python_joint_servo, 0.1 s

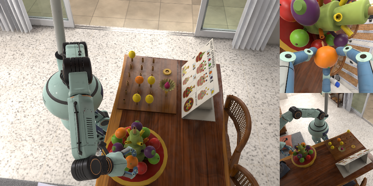R joints 96 54 61 44 90 -87, 82 -595 1041, 63 23 -74, 75 -41 52, 44, tips 0 -30 146, 27 16 146, -25 15 146. Torso joints 291. Base. Camera -29 -1016 1997, 21 60 -77, 95 -32 1
arm.servo_j([1.672, 0.941, 1.057, 0.760, 1.571, -1.511])
arm.gripper.move(0.044)
arm.move_thumb(0.000, -0.030, 0.146)
arm.move_index(0.027, 0.016, 0.146)
arm.move_middle(-0.025, 0.015, 0.146)
torso.move(0.291)
base.move(0.000, 0.000, 0.000)

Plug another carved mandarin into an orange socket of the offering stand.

arm.servo_j([1.672, 0.949, 1.053, 0.764, 1.579, -1.507])
arm.gripper.move(0.029)
arm.move_thumb(0.000, -0.015, 0.140)
arm.move_index(0.007, 0.003, 0.137)
arm.move_middle(-0.006, 0.002, 0.137)
